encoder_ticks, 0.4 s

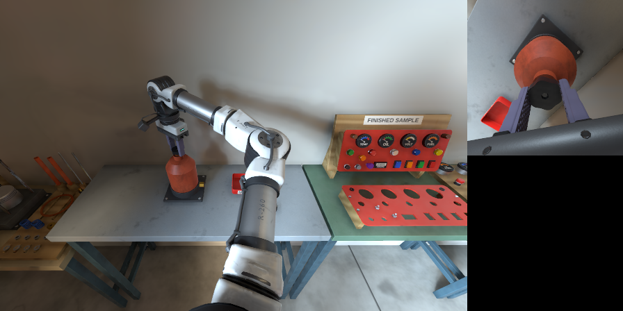R joints 31 100 -82 76 -82 100 -84, 827 80 1062, 0 0 -100, 75 66 -1, 39. Torso joints 669. Base. Camera 254 -17 1473, 76 -15 -63, -20 -98 0
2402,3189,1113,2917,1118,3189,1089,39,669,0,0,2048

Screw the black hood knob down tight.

2403,3211,1085,2919,1143,3167,1687,28,669,0,0,2048
